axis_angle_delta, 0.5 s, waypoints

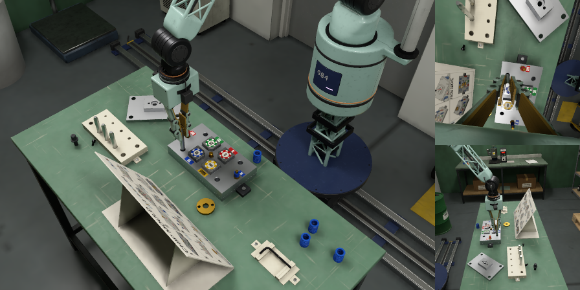R 812 -90 134, 0 1 -100, -100 0 0, 15. Base. Camera 1390 741 1198, -44 -50 -75, -74 67 -1

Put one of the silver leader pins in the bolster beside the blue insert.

position: 0.0 -0.1 -1.3; gripper: 0.0
base: 0.0 0.0 0.0
